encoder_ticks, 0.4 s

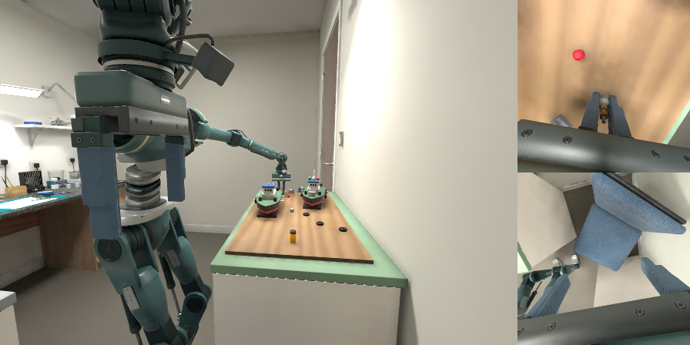R joints 138 15 123 86 32 61 109, 355 -579 264, 0 0 -100, 0 -100 0, 110. L joints 75 66 -100 56 -81 67 -102, 460 574 27, 0 0 -100, -100 2 0, 14. Torso joints 465. Base. Camera 502 -806 330, -13 98 -13, 99 13 0
3617,2221,3442,3032,2409,2745,3291,110,2905,2795,906,2687,1121,2807,891,14,465,0,0,2048

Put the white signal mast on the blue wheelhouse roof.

3617,2221,3442,3032,2409,2745,3290,110,2919,2805,907,2705,1113,2820,900,0,465,0,0,2048
